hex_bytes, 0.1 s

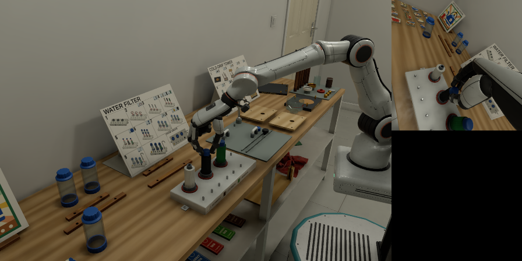R 38 584 1026, 0 100 0, -100 0 -2, 21, tips 21 45 177, 34 86 177, 9 87 178, -14 61 79, -31 60 72. Base. Camera 1517, 0 44 90, 100 0 0

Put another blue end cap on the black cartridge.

8017FF818800800800F57800800800800800800800800800800800800800800800800800800
